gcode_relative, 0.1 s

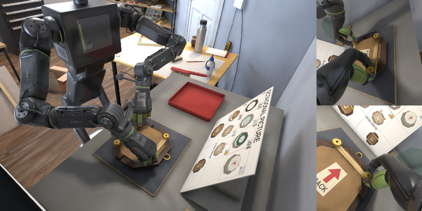R 597 -182 54, -1 0 -100, 90 43 -1, 16, tips 15 31 124, 23 63 125, 6 62 125, -10 42 57, -22 41 52. L 435 -60 54, 0 0 -100, -65 76 1, 16, tips 15 -31 124, 24 -62 125, 6 -63 125, -10 -41 56, -22 -41 51. Base. Camera 876 -457 632, -50 59 -64, 75 67 4

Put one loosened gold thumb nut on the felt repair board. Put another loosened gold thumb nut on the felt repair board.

T1 G91 G1 X0.0 Y0.0 Z0.0 A0.0 B0.3 C9.8 S1.3
T2 G91 G1 X-0.3 Y0.1 Z0.4 A0.0 B0.1 C10.8 S1.2
T2 M100 (ring) -0.4 -1.1 -0.6
